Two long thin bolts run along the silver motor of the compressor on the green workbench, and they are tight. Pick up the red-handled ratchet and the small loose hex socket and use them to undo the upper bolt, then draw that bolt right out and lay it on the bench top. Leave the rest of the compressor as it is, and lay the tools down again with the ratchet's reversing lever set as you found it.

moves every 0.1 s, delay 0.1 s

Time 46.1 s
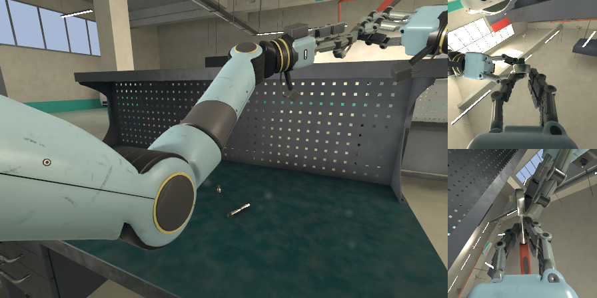C516 R574473388449480584443435450007e576513270 L563476386593472525467469589024e478530308 E526516

L500498501500500500494
L499498502
L498499503500500500493
hold
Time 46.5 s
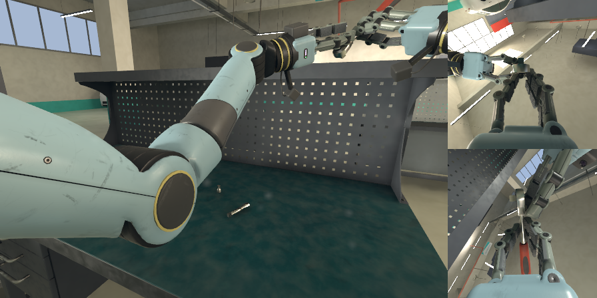C516 R574473388449480584442435450007e575513271 L563475386593472525467469589014e478529309 E526516

L498499501
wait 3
L499500500
hold
R500499499 L500499499
hold
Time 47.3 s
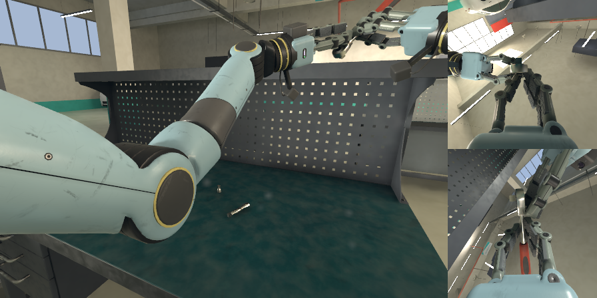C516 R574474388449480584442435450007e575513270 L563475387593472525467469589007e478529309 E526516

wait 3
L499499499500500500513
L498499499
L497498497500500500526
L491494493
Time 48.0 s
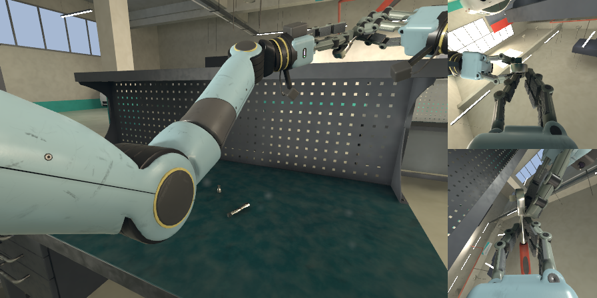C516 R574474388449480584443435450007e575513270 L563475387593472525467469589023e478529309 E526516

L485489488
L478483484
L476481483
L484488489
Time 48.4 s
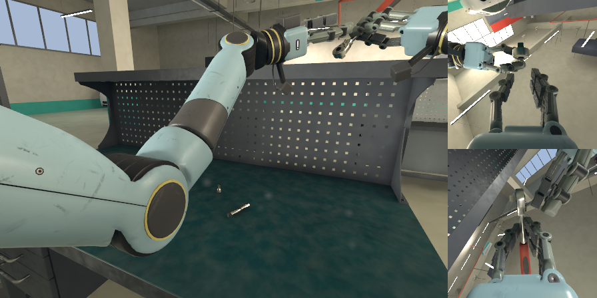C516 R574474388449480584443435450007e575513270 L555470381593472525466469589034e474533308 E526516

L494495496501501499500
L500499499
hold
R499499499 L500500499500500500500
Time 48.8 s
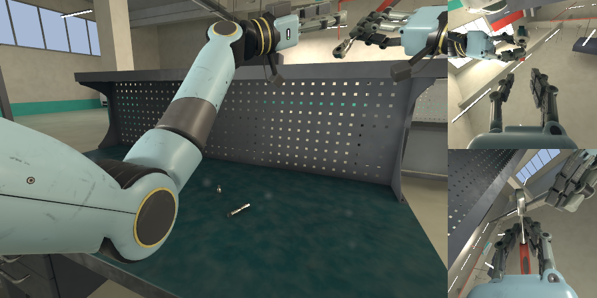C516 R574474388449480584443435450007e576513270 L553468380593472524467469589034e473534308 E526516

R499502499e500503500 L500503499e500504500
R499509500e500510501 L500509500e500510501
R500516500e500518501 L500516500e500517501
R500521500e500523501 L500521500e500522501
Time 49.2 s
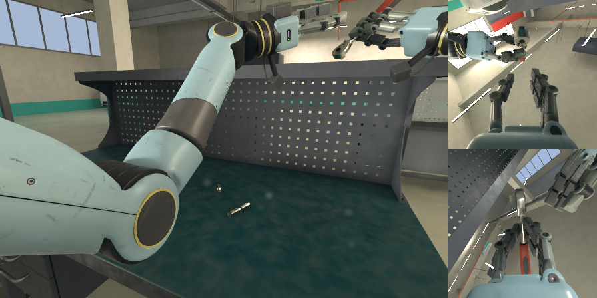C516 R573474384449480584443435450007e574515267 L552468376593472525467469589034e472535304 E526516

R500526500500500500500e500526501 L500526500e500525500
R500526500e500527501 L500525500e500525500
R500521500e500525501 L499522500e500524501
R500518499e500524502 L499519499500500500500e501523502
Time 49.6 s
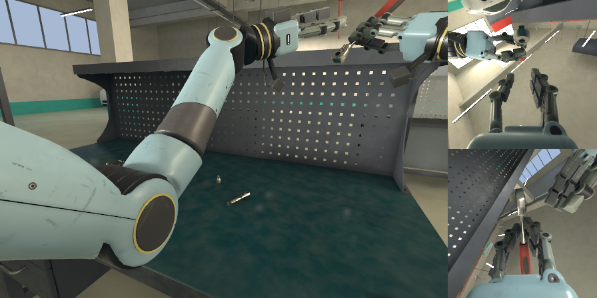C515 R575474384450481584442435451007e576515266 L554468376593472524468469589034e473534305 E526516

R499519499e500525502 L500520499e501523502
R500521499e500525502 L500521499e501523502
R500520500e500525502 L500520500e501523501
R500519499e500525502 L499519499500500500500e501523502
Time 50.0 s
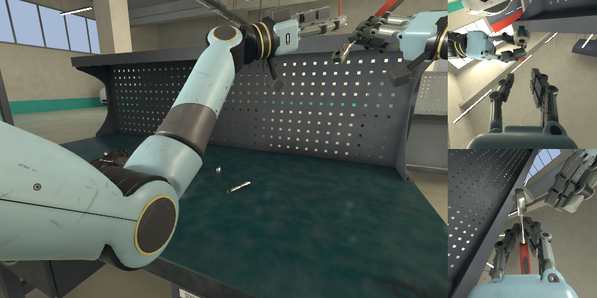C516 R574475386449481584443435450007e576517270 L553469378593472525467469589034e473536307 E526516

R499520499e500526502 L500520499e501524502
R499521499e500526502 L500521499e501524502
R500520499e500525502 L500520499e501524502
R500518499e501524503 L499518499e501523502
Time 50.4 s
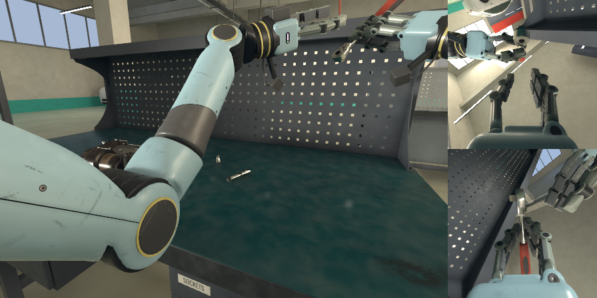C516 R574476385449481584443435450007e576521269 L553470377593472525467469589034e474538306 E526516

R499516499e500524503 L499518499e501523503
R499514499e500524504 L499515499e502522504
R499509498e501519504 L499509499e503517504
R499502498e501509502 L499502498e502508503
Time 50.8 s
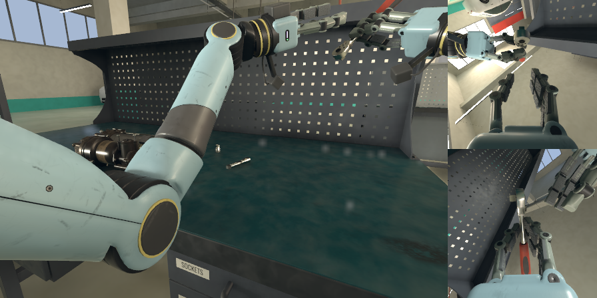C516 R573478386448481583443435450007e576525272 L551472378593472526466469589034e473542309 E526516

hold
hold
L500501500
R500501500
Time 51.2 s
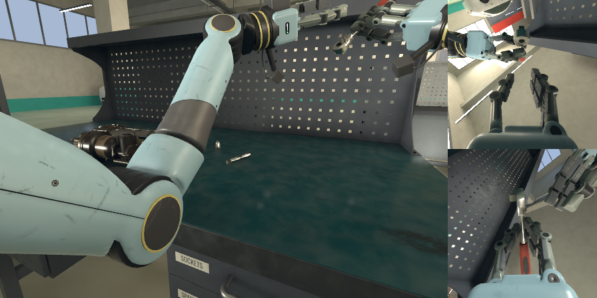C515 R573471381448481583443435449007e576519268 L552465373593472525466469589034e475535305 E526516

L499501501500500500503
L493510510496497504500
L486521522491493508500
L481527529488491510500
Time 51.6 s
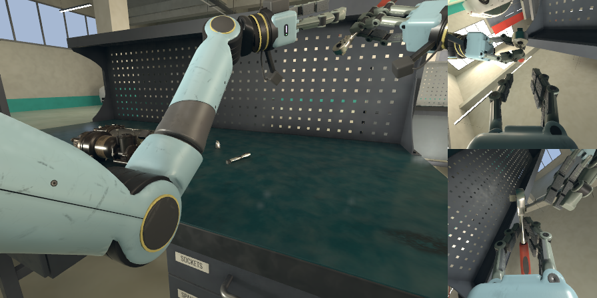C515 R573471381448480583443435450007e576519268 L551468377593477529465471589037e472536306 E526516

L481527530487490510500
L481526529487490509500
L480526528488490509500
L479526527488490509500
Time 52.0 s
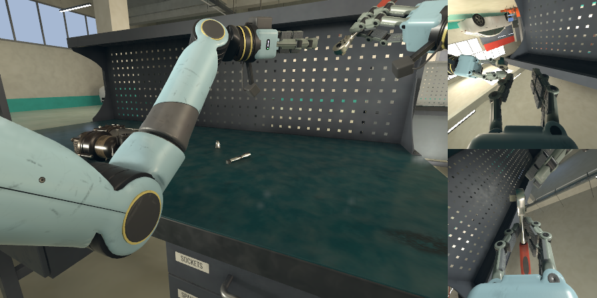C515 R573471381448481583443435450007e576519268 L542480389589496545455483588037e466535309 E526516

L480525526488489509500
L480525524487489509500
L480525523487489509500
L480524522488489508500
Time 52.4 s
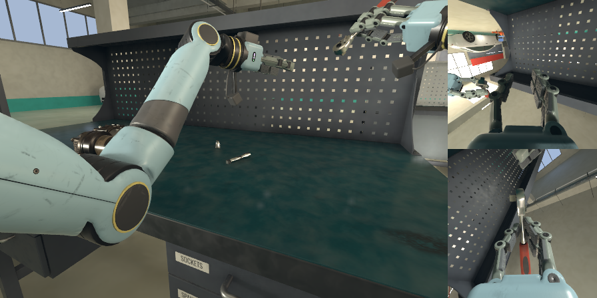C515 R573471381448481583443435450007e576519268 L533491401581517557444493582037e463532312 E526516

L480524521488488508500
L479524519488488508500
L478523518488488508500
L478524517488488508500
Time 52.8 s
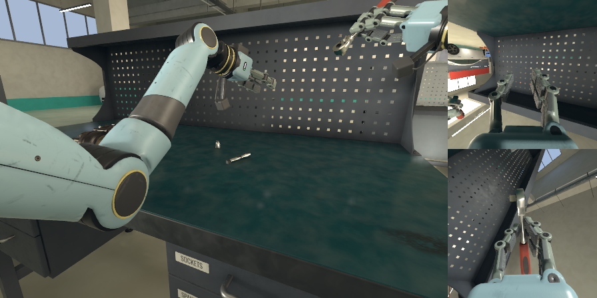C515 R573471381448481583443435450007e576519268 L524502410567537564431500572037e462529315 E526516

L478523517488488508500
L478523516488488508500
L477523515489487507500
L477522514489487507500
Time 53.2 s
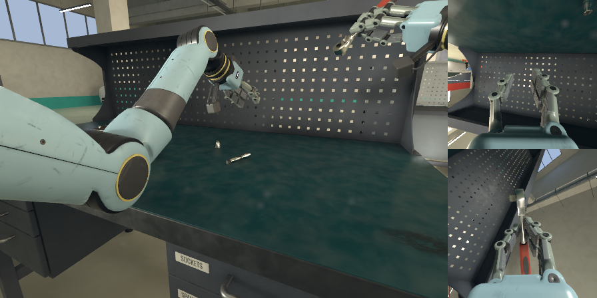C515 R573471382448481583443435450007e576519268 L515512417550555566419503559037e462525317 E526516

L477522513489487507500
L476522512489487507500
L476523510489486507500
L475522509490486507500
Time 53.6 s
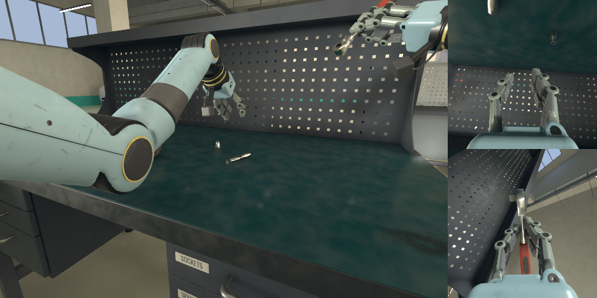C515 R573471382448481583443435450007e576519268 L504522423532570564409504541037e463520320 E526516

L477520507490487507500
L484513504494492505500
L494504501498497502500
hold
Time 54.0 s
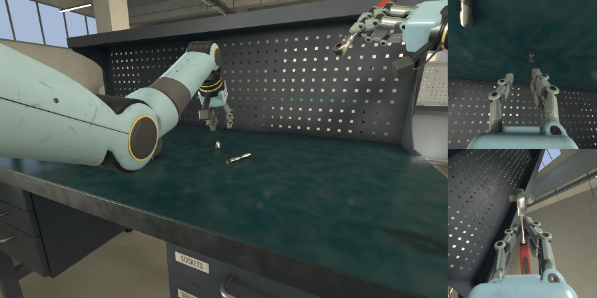C515 R573471382448481583443435450007e576519268 L496530426517579559404500527037e464516322 E526516

hold
L497508507500500501497
L494517514500500501495
L493520515
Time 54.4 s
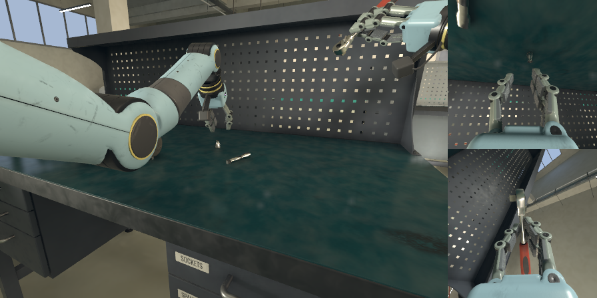C515 R573471381448481583443435450007e576519268 L496532428516580559404500526033e464514323 E526516

L495518513
L498515508
L500513505
L500513503
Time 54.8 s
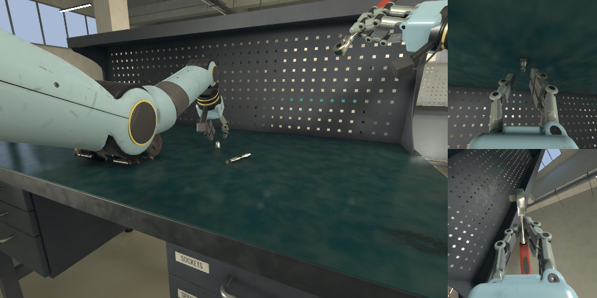C515 R573471382448481583443435450007e576519268 L494540433516580558403500526032e464511324 E526516

L501511502
L501506500
hold
hold
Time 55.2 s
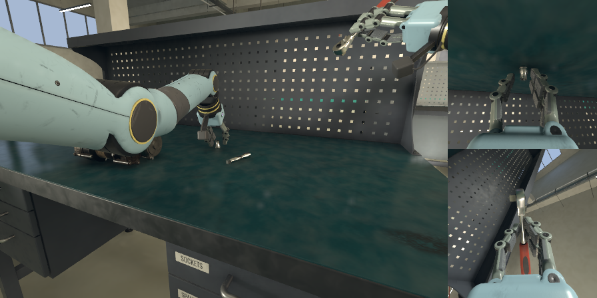C515 R573471382448481583443435450007e576519268 L494544434516579559403500526032e464511324 E526516

L499500499497500500494
L498501498495500501488
L498499497495500501500
L498500496495500501500
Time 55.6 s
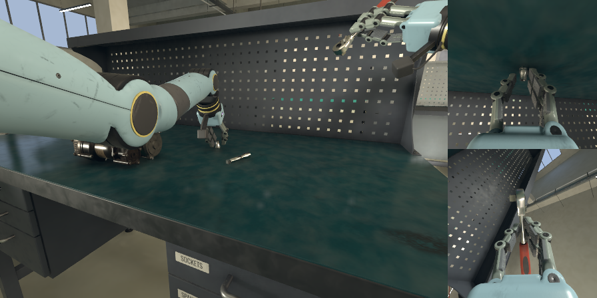C515 R573471382448481583443435450007e576519268 L494544433515582555403500526020e464507325 E526516

L499499498497500501500
hold
hold
L500499499500500500480
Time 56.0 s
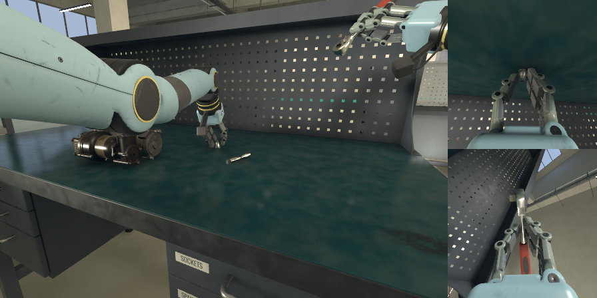C515 R573471382448481583443435450007e576519268 L494544433514584552403500526020e465504326 E526516

hold
hold
hold
hold
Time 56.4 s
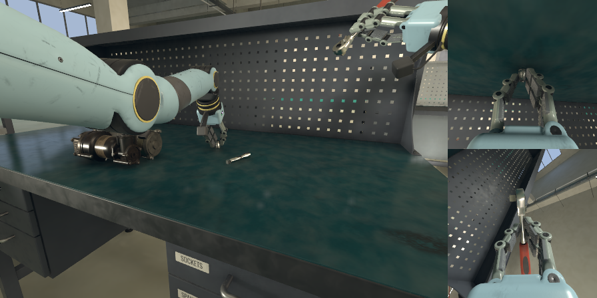C515 R573471382448481583443435450007e576519268 L494544433514584552403500526015e465504326 E526516

hold
L499503500
hold
hold
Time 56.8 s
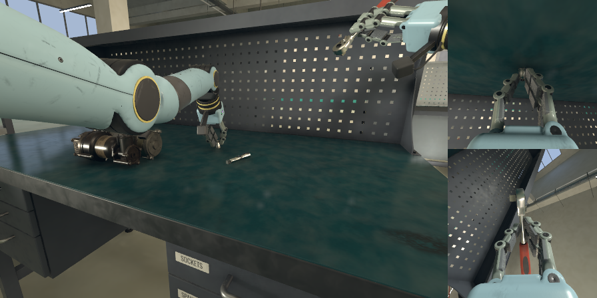C515 R573471381448480583443435450007e576519268 L494544433514584552404500526012e465504326 E526516

hold
R499500499501500497500 L501487494500502500500
R499502497503499494500 L504474486500504499500
R499504492505499490500 L511473484501508499500
R499507489507499486500 L517483486501511499500
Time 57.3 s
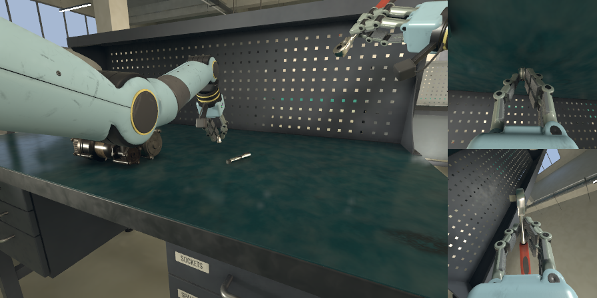C515 R573472380446482582438442447007e577519267 L496536428518584552405501532012e464509324 E526516

R498510489507498484500 L521489488501513498500
R498510489508497484500 L521489488501514498500
R498508489508497484500 L520488487501514498500
R498509489508498484500 L519488486501514498500
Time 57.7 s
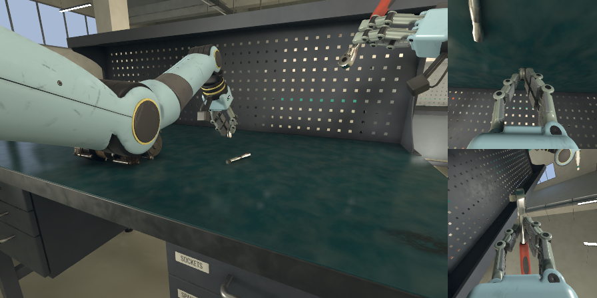C515 R572477376440486579429465439007e579521265 L505532423530582548414502550012e465511324 E526516

R498509489508498484500 L519489486502513497500
R498509489508497484500 L519489486502513497500
R498509489508497484500 L520489486502514498500
R499509489509497485500 L519488485502514498500
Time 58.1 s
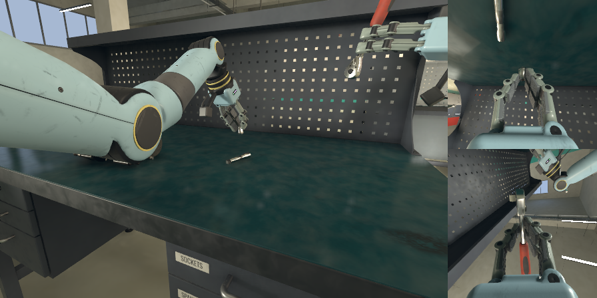C515 R572481371434492575426491434007e580523264 L513527417542580543426503567012e466513323 E526516

R499509489509497485500 L519488485502513498500
R498509489509497484500 L518489485503513497500
R499510490509497484500 L518489484503513497500
R499510490508496485500 L518489484503514497500
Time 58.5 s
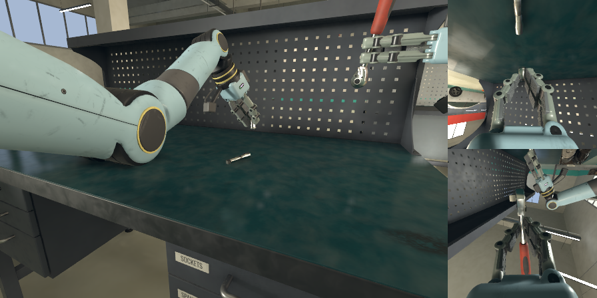C515 R571486367430498571429517431007e582525262 L521523411552577537440502580012e467514322 E526516

R500510490508496485500 L518489484503514498500
R499509489509496485500 L518489483503513497500
R499509489509496485500 L517489482503513497500
R500509490509496484500 L517490482503513497500
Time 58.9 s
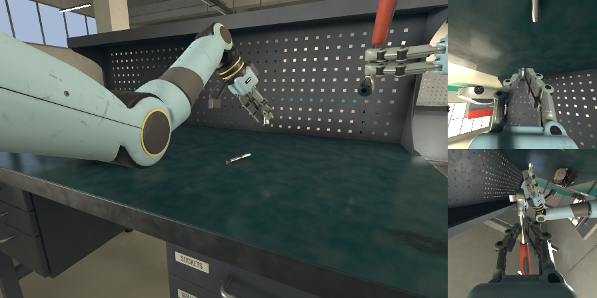C515 R571490362426506567440541431007e583526261 L529518404562573529457500590012e469514321 E526516

R500510491509496484500 L517489482503513497500
R500510490509496485500 L517489482503513497500
R500510490509496485500 L516489482503513497500
R501510490509496485500 L516489481503513497500
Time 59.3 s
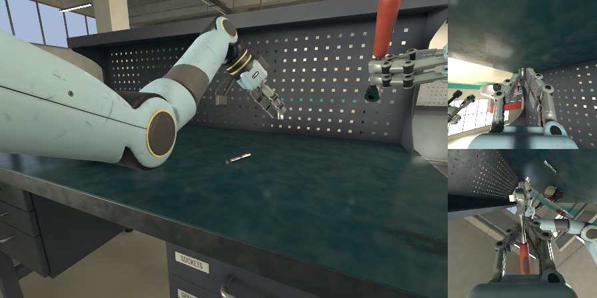C515 R571495358425514565456563436007e584527260 L537514396569569520475497597012e472514320 E526516

R501510490508495485500 L516489481504513496500
R501509490508495486500 L516489481504513496500
R501509490509495486500 L515489480503513496500
R501510491509495485500 L515489480503513497500
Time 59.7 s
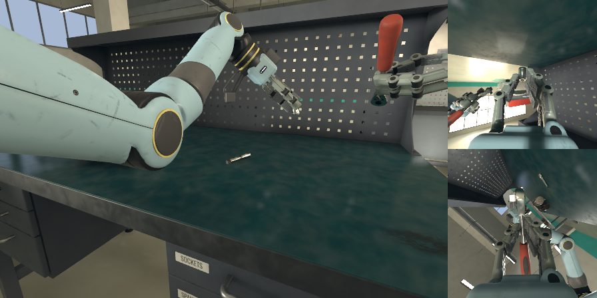C515 R572499355425522562476578442007e585529258 L544510388576565510494492600012e474514320 E526516

R501510491509495485500 L515489480504513497500
R501510490509495485500 L515489479504513496500
R502510490509495485500 L515489479504512496500
R502509491509494486500 L514489479504512496500
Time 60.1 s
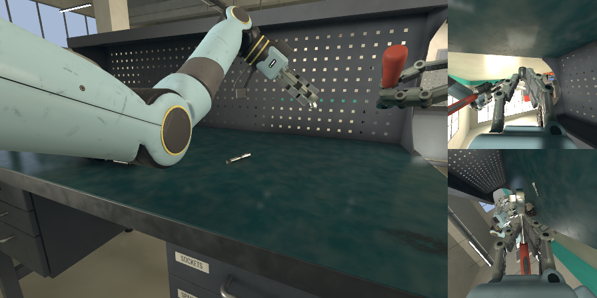C515 R573504351426531560500588453007e585530257 L551505380580560499512486598012e477513318 E526516

R502509491508494486500 L514490479504513496500
R502510491508494485500 L514490479504513496500
R502510491509494485500 L514490478504512496500
R502509491509494486500 L514489478504512495500
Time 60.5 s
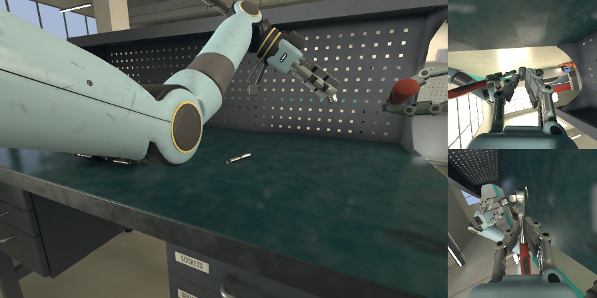C515 R574509347429540558523591466007e585532255 L557501371582556488529479593012e481512317 E526516

R502509491509494486500 L514490478504513495500
R502509491508494486500 L513490478505513495500
R503510491508494486500 L513489478505512495500
R503509491508493485500 L513489477504512495500
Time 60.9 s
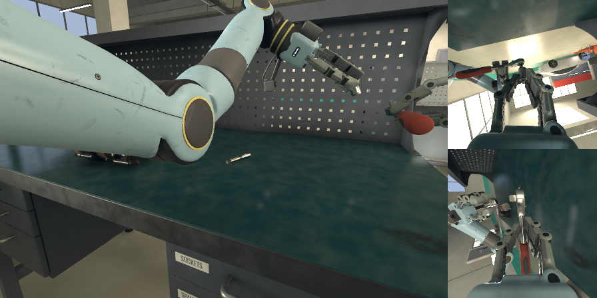C515 R575513343433547557545587481007e585534253 L563497362582552476544470585012e485511316 E526516

R503509491508493485500 L513489477504512495500
R503508492508494487500 L511490479504511496500
R502505495505496492500 L507494487502507498500
L502498495
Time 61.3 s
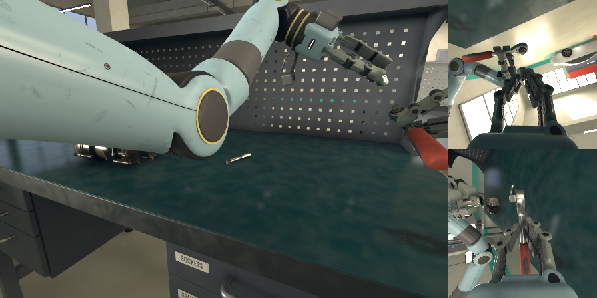C515 R576517340437553557561579494007e584537252 L568494354580549466554463575012e489509314 E526516

R499499500
L499499500500500499500
hold
hold
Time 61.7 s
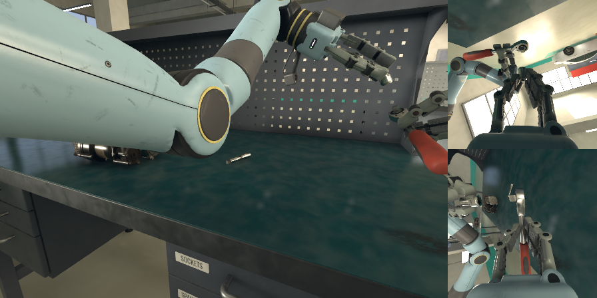C515 R576517340438553557562579494007e584536252 L568494354581548466554463575012e488509314 E526516

L504503500496496505500
L507506501492491509500
L509507501490489511500
L509508502490489511500
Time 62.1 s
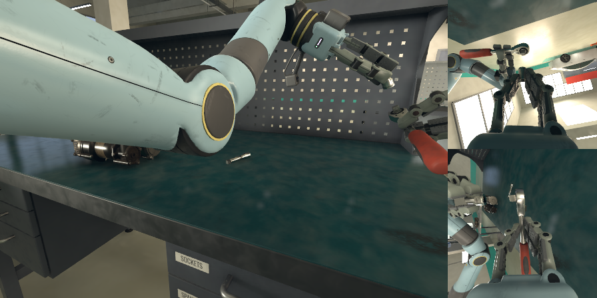C515 R576517340438553557562579494007e584536252 L570496354579553469549476584012e491508313 E526516

L509508502490489511500
L509508501490490510500
L508509500493493507500
L508510500497496503500
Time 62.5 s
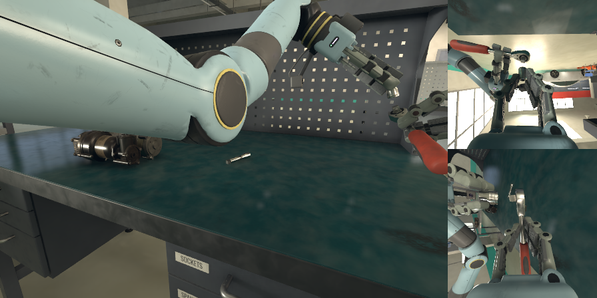C515 R576517341438553557562579494007e584536252 L574500355575560471539495592012e494504312 E526516

L505506500
hold
L499499499
hold
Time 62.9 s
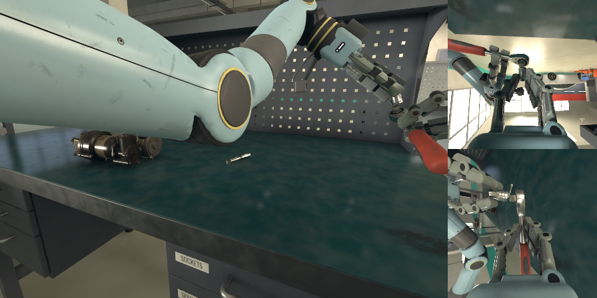C515 R576517340437553557562579494007e584536252 L576502355575560472538495592012e494505312 E526516

hold
L501501500
L501502500
L500502499
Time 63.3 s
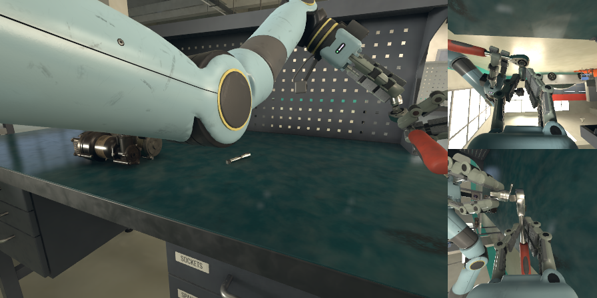C515 R576517341438553557562579494007e584536252 L576503355575560472538495592012e494505312 E526516

L499501498
L498501498499500501500
L498502498
L498502499500500500500
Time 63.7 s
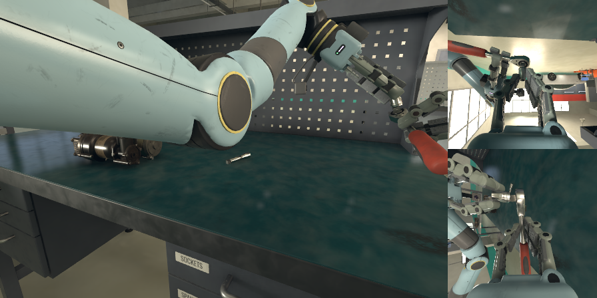C515 R576517340438553557562579494007e584536252 L575503355575560472538496592012e494506311 E526516

hold
L498502499502499495500
L498502498503498490500
L498502498503498488500
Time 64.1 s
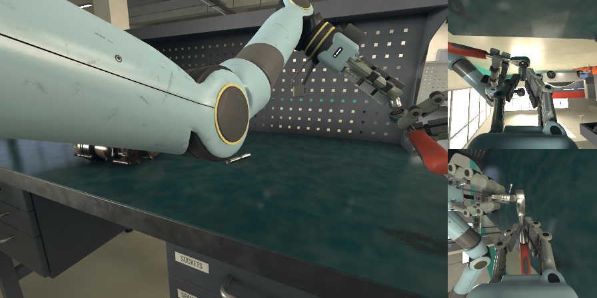C515 R576517341438554557562579494007e584536252 L575504355579555475536491593012e493512310 E526516

L499501499503498488500
L499501499503498489500
L499501499503498490500
L500501499503499492500
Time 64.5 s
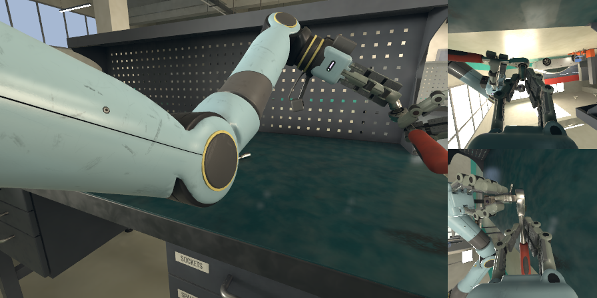C515 R576517341437553557562579494007e584536252 L574505354588543480531481593012e490522306 E526516

L500500499502499493500
hold
hold
hold
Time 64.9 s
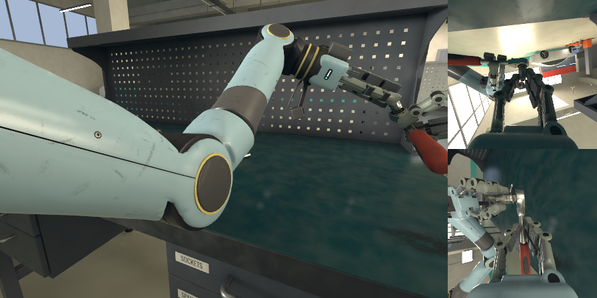C515 R576517341438553557562579494007e584536252 L574505354591538481529478593012e489524305 E526516

L501500499
L502502499501500500500
L503502499
L503502499501501500500
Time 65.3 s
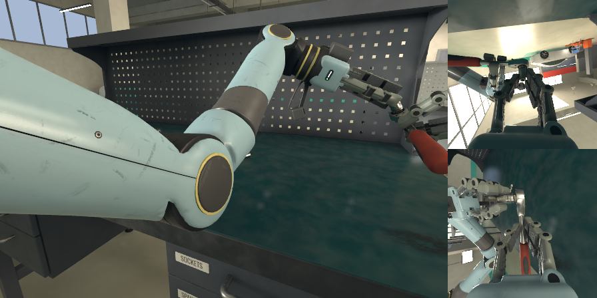C515 R576517341438553557562579494007e584537252 L575506354590539481529477593012e489525305 E526516

R499499499500499500500 L502501499503505500500
R499498499499498500500 L501500499506510500500
R499498499499497500500 L501500499508513500500
R499498499 L500500499509513500500
